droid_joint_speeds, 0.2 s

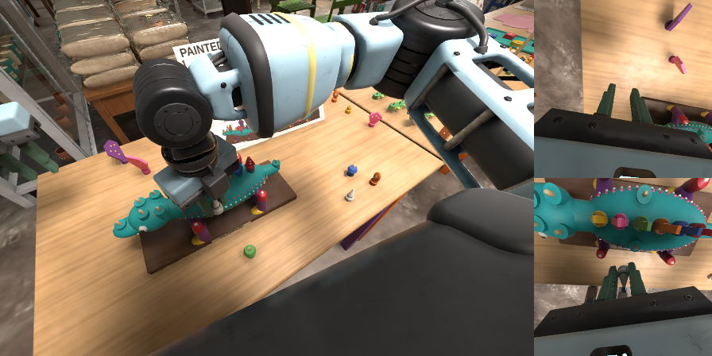R joints 129 17 -93 109 98 -87 66, 414 -15 142, -1 -1 -100, 44 -90 0, 20. L joints 139 37 -112 76 -73 83 42, 611 280 163, 0 -1 -100, 12 -99 1, 27. Torso joints 366. Base. Camera 197 -29 479, 56 -24 -80, -39 -92 0

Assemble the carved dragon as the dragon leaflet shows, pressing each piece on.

[0.10, -0.81, 0.10, -1.04, 0.14, -0.12, -0.27, 1.00, 0.00, 0.00, 0.00, 0.00, 0.00, 0.00, 0.00, 0.76, 0.001, 0.000, 0.000, 0.00]
